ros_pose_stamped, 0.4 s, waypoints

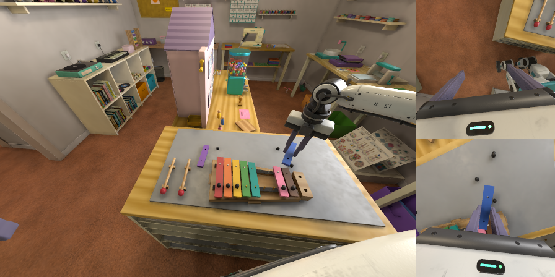R 431 -441 102, 0 -1 -100, -75 -66 0, 27. L 293 372 259, 0 0 -100, 0 -100 0, 128. Base. Head -14 44. Camera 150 -20 537, 70 -17 -69, -24 -97 0
right_pose: {position: {x: 0.4306, y: -0.4406, z: 0.1024}, orientation: {x: 0.911, y: -0.413, z: 0.003, w: 0.002}}
right_gripper: {position: 0.0267}
left_pose: {position: {x: 0.2930, y: 0.3724, z: 0.2589}, orientation: {x: 1.000, y: 0.000, z: 0.000, w: 0.000}}
left_gripper: {position: 0.1280}
base: {forward: 0.0000, left: 0.0000, turn_left: 0.000}
head: {pan: -0.244, tilt: 0.768}

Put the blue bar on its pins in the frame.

right_pose: {position: {x: 0.3861, y: -0.3338, z: 0.1014}, orientation: {x: 0.968, y: -0.250, z: 0.001, w: 0.000}}
right_gripper: {position: 0.0001}
left_pose: {position: {x: 0.2931, y: 0.3724, z: 0.2590}, orientation: {x: 1.000, y: 0.000, z: 0.000, w: 0.000}}
